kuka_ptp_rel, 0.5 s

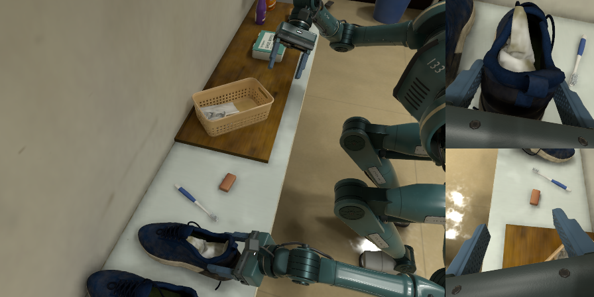R joints 61 24 -38 103 -94 85 -46, 466 0 286, 7 75 -66, 93 19 32, 76. L joints -15 52 17 98 -107 34 -21, 500 493 81, 87 -11 -48, -12 -99 1, 80. Torso joints 14. Camera 389 842 842, 20 -65 -73, -95 -30 0

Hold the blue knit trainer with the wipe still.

R: PTP_REL {A1 3.03, A2 -8.77, A3 -11.31, A4 0.07, A5 -14.66, A6 0.92, A7 28.13}
R: GRIP(37.5)
L: PTP_REL {A1 -6.38, A2 -1.31, A3 -1.34, A4 13.46, A5 0.89, A6 1.36, A7 -2.56}
L: GRIP(69.6)
